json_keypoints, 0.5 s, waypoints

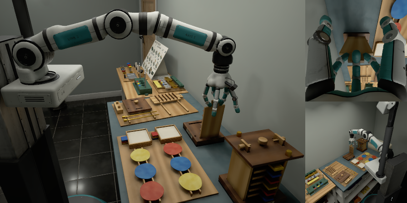R 798 37 223, 1 0 -100, -79 61 0, 76, tips 0 -92 146, 86 -28 147, 15 22 147, 11 -15 119, -26 -8 147. Base. Camera 549 -813 647, -3 90 -44, 100 3 -1
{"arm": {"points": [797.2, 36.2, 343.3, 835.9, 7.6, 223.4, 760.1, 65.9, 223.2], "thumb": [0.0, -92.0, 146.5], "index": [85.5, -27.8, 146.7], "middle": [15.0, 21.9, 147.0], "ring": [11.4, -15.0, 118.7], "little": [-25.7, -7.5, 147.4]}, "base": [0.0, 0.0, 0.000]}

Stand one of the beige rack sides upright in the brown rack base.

{"arm": {"points": [797.7, 32.0, 331.7, 830.8, 7.1, 211.5, 764.7, 58.5, 211.8], "thumb": [0.0, -91.2, 146.5], "middle": [3.3, 9.4, 140.2], "ring": [11.0, -13.2, 120.9], "little": [-7.6, -0.1, 138.6]}, "base": [0.1, -0.3, -0.001]}
